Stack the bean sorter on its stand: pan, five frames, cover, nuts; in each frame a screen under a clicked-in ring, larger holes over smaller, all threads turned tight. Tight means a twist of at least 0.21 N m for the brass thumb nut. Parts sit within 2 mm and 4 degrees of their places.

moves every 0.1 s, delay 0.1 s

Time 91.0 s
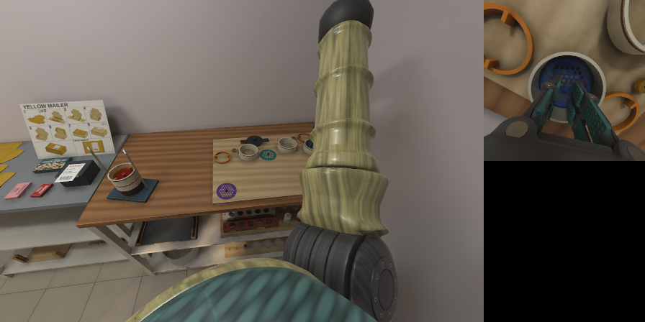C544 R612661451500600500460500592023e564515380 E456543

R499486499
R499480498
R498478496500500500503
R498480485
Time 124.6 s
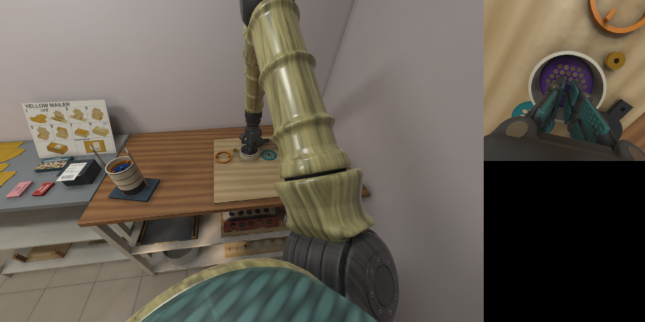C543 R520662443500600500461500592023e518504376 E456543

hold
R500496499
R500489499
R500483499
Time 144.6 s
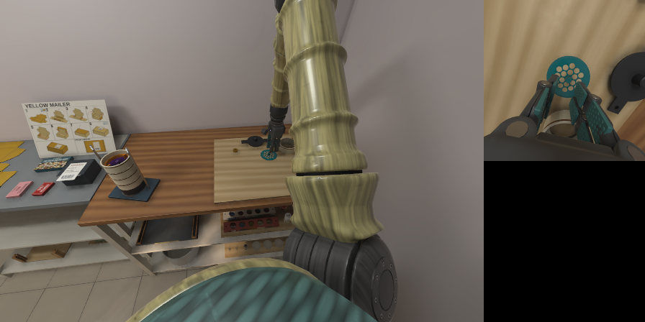C543 R549654442500600500478500598031e535498374 E456543

R499509501
R498519503
R499523503
R500519501
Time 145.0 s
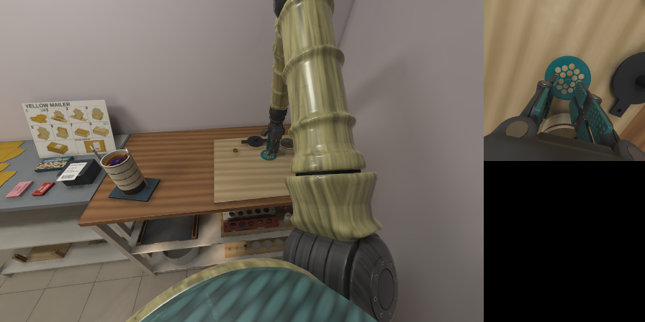C543 R548660443500600500478500598031e535503378 E456543

R500510499
hold
hold
R500500499500500500469
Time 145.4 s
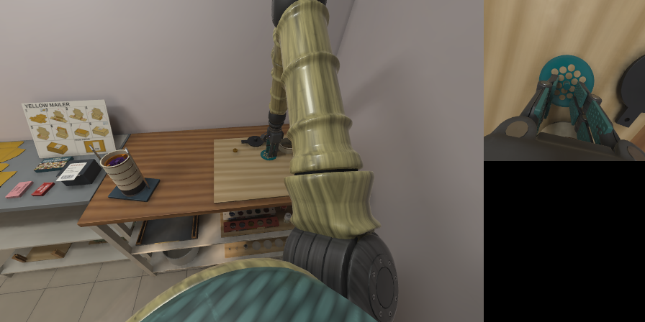C543 R549664443500600500478500598031e536505379 E456543

R500500500
hold
hold
hold
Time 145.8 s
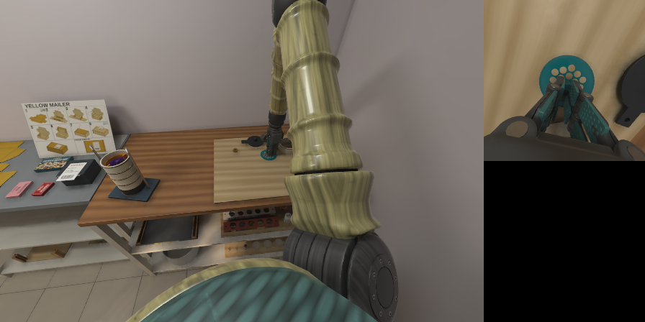C543 R549664443500600500478500598011e536505379 E456543

hold
R500485499
R501470500e502480486
R508461503
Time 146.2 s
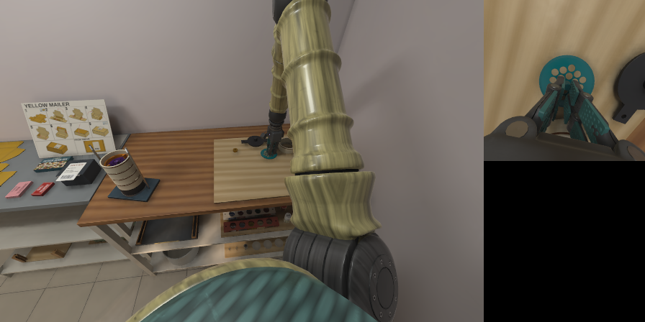C543 R549658443500600500478500598011e536501375 E456543

R519463508
R533477516500501500500
R544494523
R549502526
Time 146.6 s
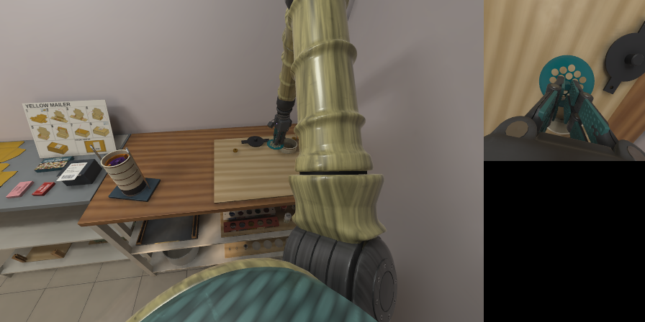C543 R562648450500600500479500598011e544498374 E456543

R547502524
R538502518
R527504513
R513503506
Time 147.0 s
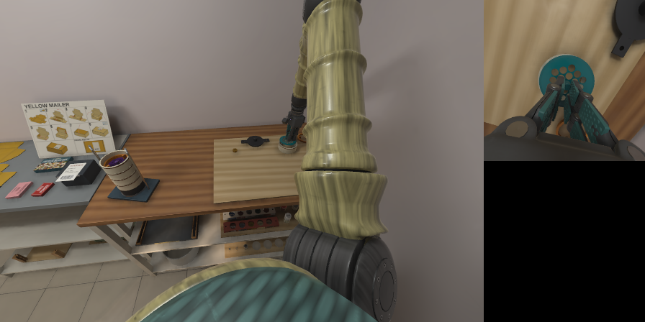C543 R578650458499600499479500598011e553505377 E456543

hold
hold
hold
hold
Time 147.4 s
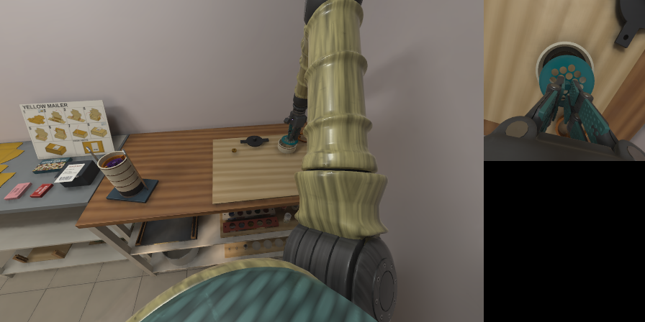C544 R578650456500600500479500598011e550504375 E456543

hold
R497498497
R497498497
hold
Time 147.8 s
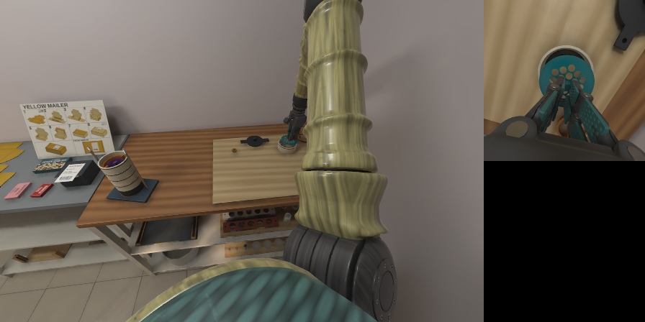C544 R578649456500600500479500598011e551503375 E456543

hold
hold
hold
hold
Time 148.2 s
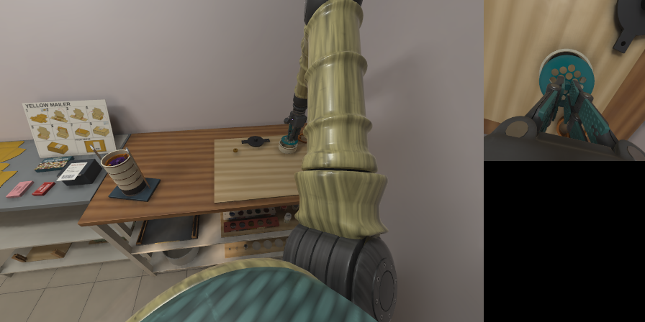C543 R580649458500600500479500598011e554505378 E456543

hold
hold
hold
hold
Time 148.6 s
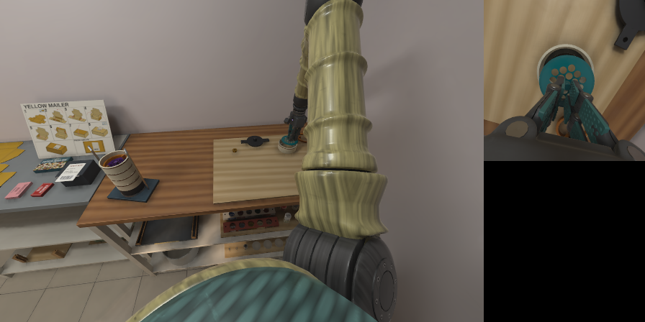C544 R579650457500600500479500598011e552504376 E456543

hold
R493500494
R490503491
R492505494
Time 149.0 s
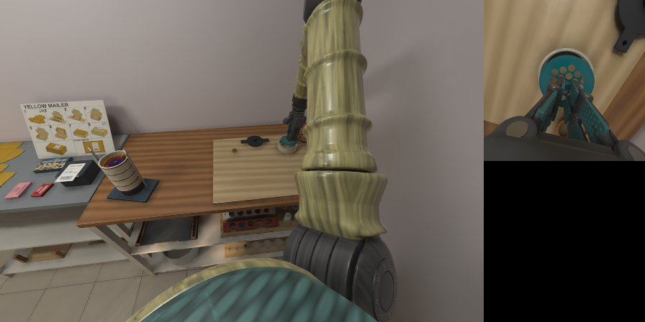C544 R576650455500600500479500598011e550503376 E456543

R497506498
R501508500
R503509501e508509505
R503514502e507509505
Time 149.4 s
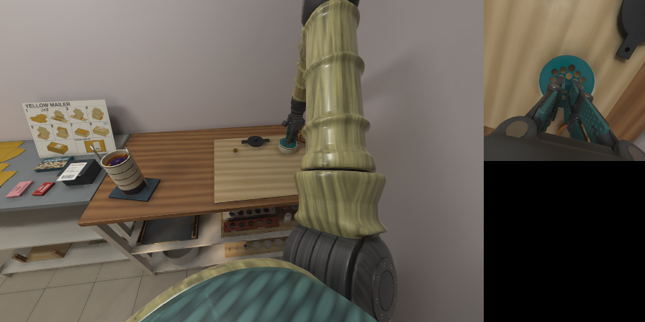C543 R577653456500600500479500598011e554506379 E456543

R501517501
R500520500
R500525499
R500526499502501498500
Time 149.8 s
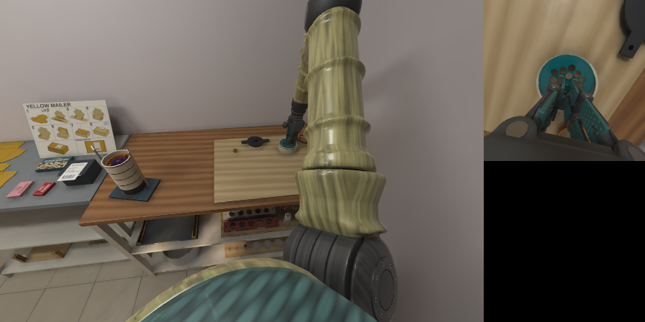C543 R578655458497600498479501598011e557509382 E456543

hold
hold
hold
hold
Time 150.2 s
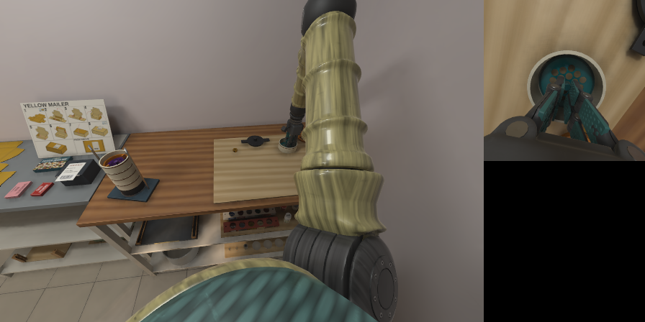C544 R576661455500600500480500598011e553510380 E456543

hold
R497496497
R499497497
hold
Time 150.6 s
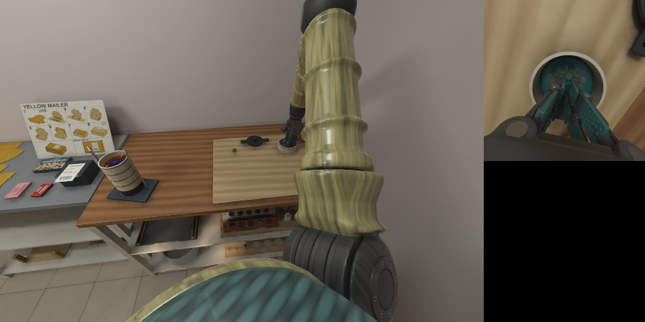C544 R576661454500600500480500598011e552509379 E456543

hold
R500500500
hold
hold
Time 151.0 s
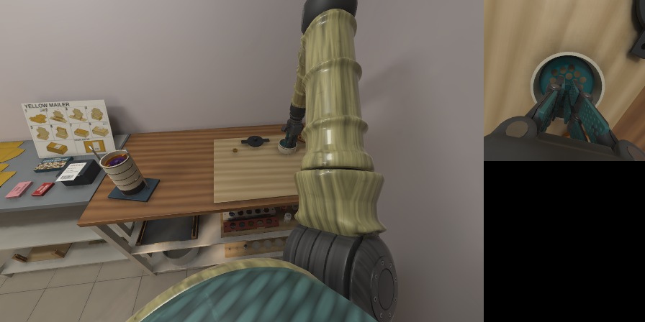C543 R577660456500600500480500598011e555510382 E456543

R502502500
R500501498
R498499497
R497499496
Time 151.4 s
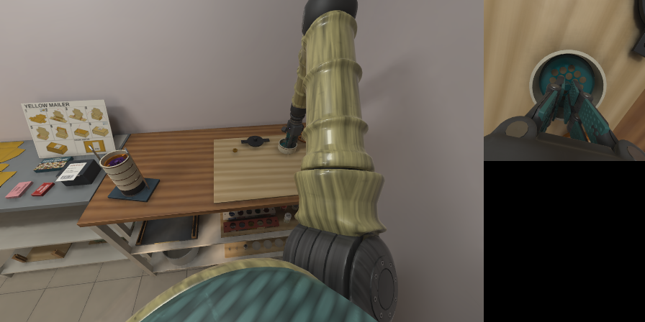C543 R577661455500600500480500598011e554510380 E456543

hold
hold
hold
hold
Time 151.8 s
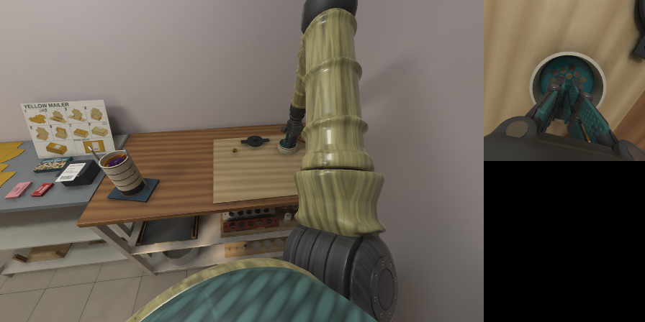C543 R576661454500600500480500598011e553509380 E456543

hold
hold
hold
hold
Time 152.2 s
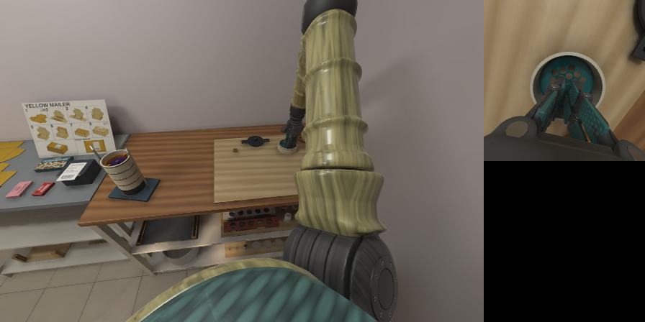C543 R577660455500600500480500598011e555510382 E456543

R501501501
R501501502
R501501502
R500501501
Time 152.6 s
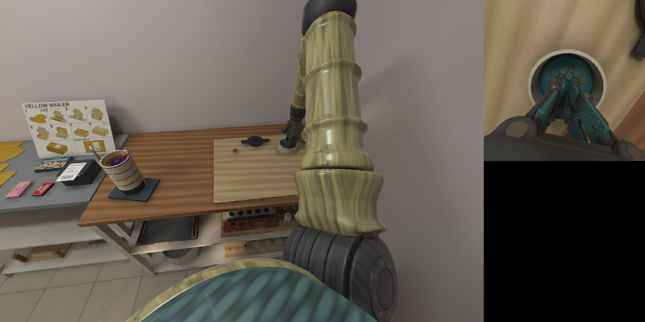C543 R577662455500600500480500598011e554511382 E456543

R500501500
hold
R500501500
hold
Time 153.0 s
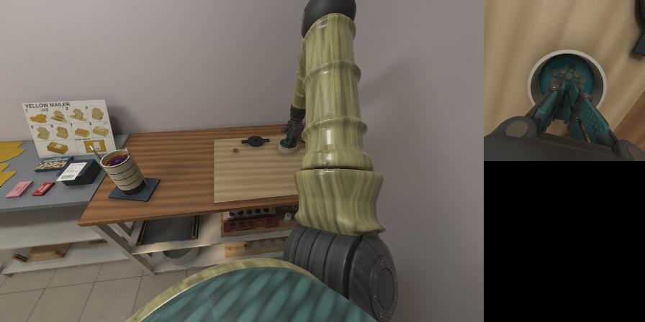C543 R578662456500600500480500598011e555511383 E456543

R500501500500500500512
hold
hold
hold
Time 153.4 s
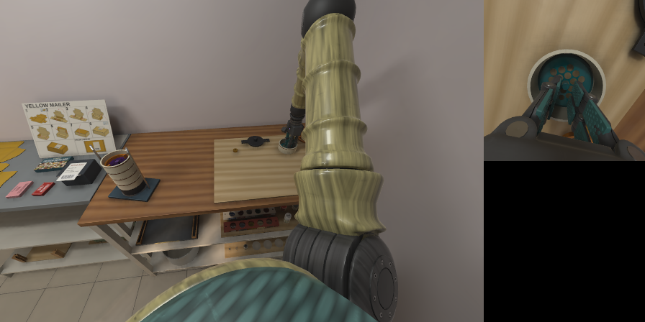C543 R578661456500600500480500598023e555511382 E456543

R500501499
R499495499
R500488499
R500481499
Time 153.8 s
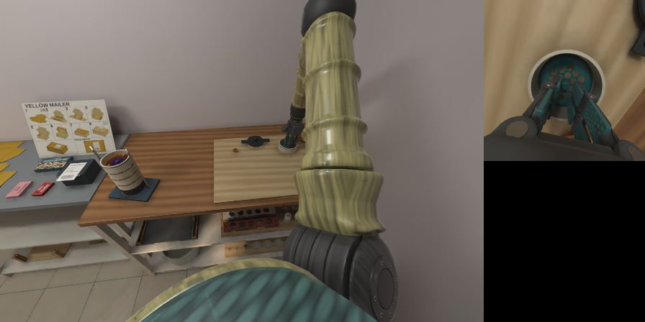C543 R578659456500600500480500598023e554510381 E456543

R500477499500500500503
R507478505
R517481514500500500503
R527490522
